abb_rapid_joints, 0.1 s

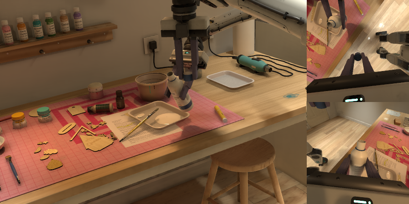R joints 73 61 -93 72 -39 57 -83, 547 -278 135, 21 72 -66, 94 -32 -6, 51. L joints 112 -17 -111 56 -56 81 156, 459 -130 264, 0 0 -100, -100 -1 0, 29. Torso joints 381. Camera 175 971 678, 31 -86 -40, -95 -30 -9
T_ROB_R: MoveAbsJ [73.2,60.6,-92.9,71.5,-39.5,56.9,-83.0], vmax, fine, tool0;
T_ROB_R: g_MoveTo 50.9;
T_ROB_L: MoveAbsJ [112.5,-16.5,-111.2,56.2,-56.3,81.0,156.3], vmax, fine, tool0;
T_ROB_L: g_MoveTo 28.5;
Set_torso [380.6];

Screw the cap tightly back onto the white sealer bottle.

T_ROB_R: MoveAbsJ [66.9,61.2,-89.5,74.8,-29.8,54.1,-92.6], vmax, fine, tool0;
T_ROB_R: g_MoveTo 45.0;
T_ROB_L: g_MoveTo 22.9;
